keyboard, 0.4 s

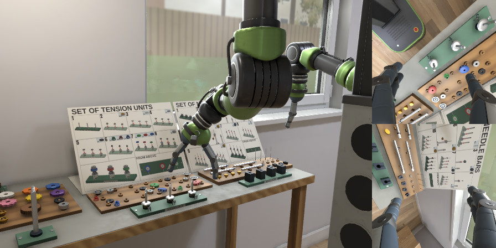R 358 167 1231, -28 72 64, -40 -69 60, 126, tips 0 -75 146, 12 74 147, -12 74 147. L 29 326 954, -4 100 1, -98 -4 20, 126, tips 0 73 146, 12 -70 148, -12 -69 148. Base. Camera 423, 0 19 98, 100 -2 0

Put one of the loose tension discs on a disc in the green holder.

L> d1 r3 w20 e1 l1 x13 thumb 0 -12 0 index 0 12 0 middle 0 12 0
